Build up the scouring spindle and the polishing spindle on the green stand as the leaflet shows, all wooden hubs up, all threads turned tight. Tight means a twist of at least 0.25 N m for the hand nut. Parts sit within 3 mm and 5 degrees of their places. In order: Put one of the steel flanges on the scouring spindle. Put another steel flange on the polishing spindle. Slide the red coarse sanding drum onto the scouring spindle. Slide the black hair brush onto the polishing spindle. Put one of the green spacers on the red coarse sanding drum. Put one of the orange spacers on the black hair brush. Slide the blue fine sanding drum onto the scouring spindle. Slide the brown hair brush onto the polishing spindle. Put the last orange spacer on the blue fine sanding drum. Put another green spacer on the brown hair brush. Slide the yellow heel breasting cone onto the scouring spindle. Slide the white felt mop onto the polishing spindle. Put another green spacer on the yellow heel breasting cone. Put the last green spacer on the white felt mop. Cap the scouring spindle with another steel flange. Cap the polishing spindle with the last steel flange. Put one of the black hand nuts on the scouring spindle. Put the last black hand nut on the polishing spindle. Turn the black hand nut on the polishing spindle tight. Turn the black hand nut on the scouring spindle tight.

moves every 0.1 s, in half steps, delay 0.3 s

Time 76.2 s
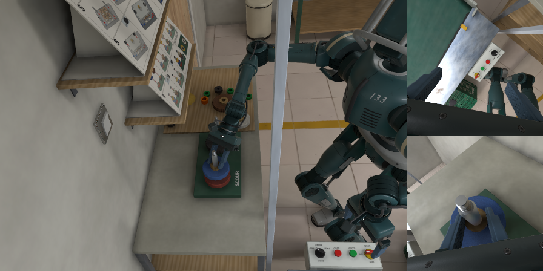C547 R476746440457571444420500561036e528699541 L573724354499600500470500595110e646670336

hold
hold
R511482513
R521460530
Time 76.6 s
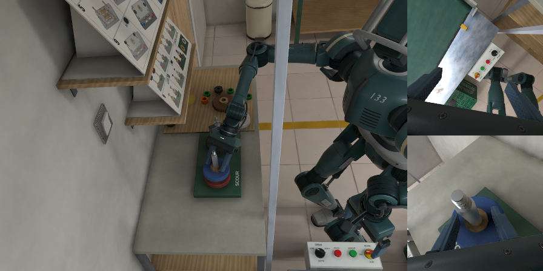C547 R476748440457571444420500561054e528700540 L573724354499600500470500595110e646670336

R532440545
R537430558
R534424567500502500500
R529426575500504500500e542464572
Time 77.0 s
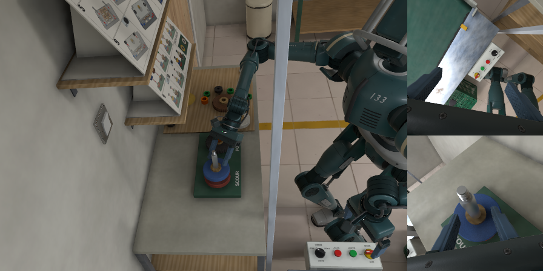C547 R479742445457571444420500561054e529698544 L573724354499600500470500595110e646670336

R520436586500508498500
R510448595500512498500
R497464604500514498500
R488478609500514500500
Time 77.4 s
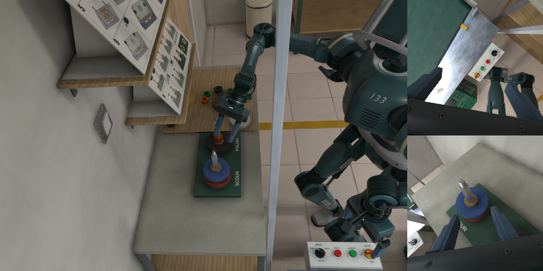C547 R486726460455570445422499562054e536691559 L573724354499600500470500595110e646670336

R484494611500516500500
R482506611502518500500e562502552
R486518611502520498500
R492526610500522498500
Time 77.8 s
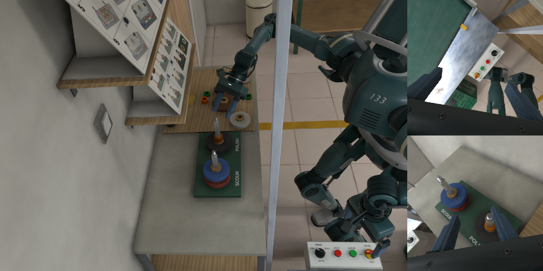C547 R485719483450570449429500570054e548690574 L573724354499600500470500595110e646670336

R501538606500522500500
R507544603500520500500
R513550600500520500500
R515554598500520500500
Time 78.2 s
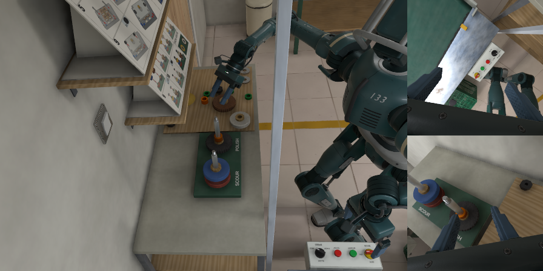C547 R482724507443571458441500581054e562692585 L573724354499600500470500595110e646670336

R515556598502518500500
R514558596502518500500
R510566587500514500500
R507572575500510500500
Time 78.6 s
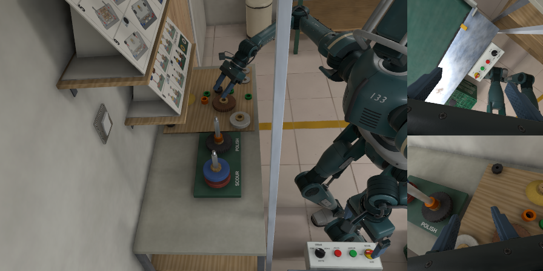C547 R485735529437571467453500588054e578694592 L573724354499600500470500595110e646670336

R506566551500506500500
R504552524
R501528508
hold
